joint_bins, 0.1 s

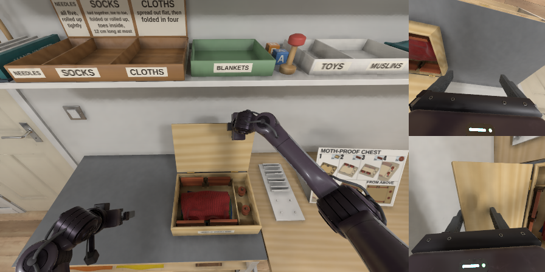R joints 52 21 -43 68 -38 -53 -16, 752 -138 1146, 69 2 -72, -72 -1 -69, 60. L joints -18 -10 32 128 -58 -74 35, 394 316 1045, 46 6 -88, -13 99 0, 110. Torso joints 942. Base. Head 0 42. Camera 139 0 1660, 74 0 -67, 0 -100 0

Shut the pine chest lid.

126 130 128 132 127 128 129 140 128 128 128 128 128 128 128 254 128 128 128 128 128 128
